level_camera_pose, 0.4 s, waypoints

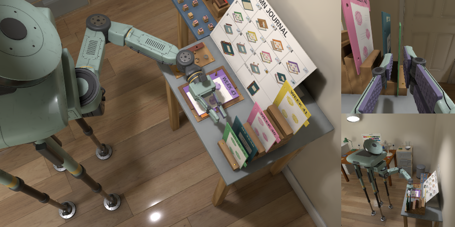R 129 1281 500, 47 0 -88, -88 -2 -47, 18. Base. Camera 2198, -3 93 37, 100 3 0
R532820375547500412412498453018 B500500500

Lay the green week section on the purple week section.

R537825364546500411411500454018
